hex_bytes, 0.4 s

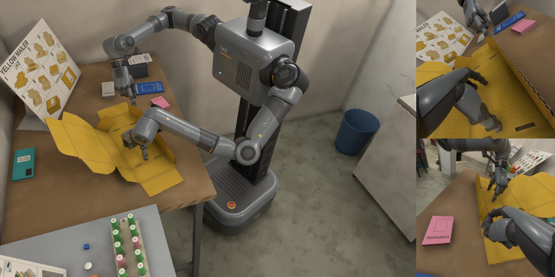R -291 878 1087, 23 97 8, 7 7 -100, 0, tips 35 78 95, 29 108 121, 6 40 65, -13 37 60. L -234 926 814, -1 100 1, 68 1 -73, 60, tips 18 7 123, 28 -96 125, 6 -44 69, -13 -41 62. Base. Camera 1743, 4 72 69, 100 -5 0

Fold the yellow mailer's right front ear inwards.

827A3879585E80180BFFF80080080080081B7F38008008008008008008008008008008008006988018107FB80080080080080181A80080080F800800800
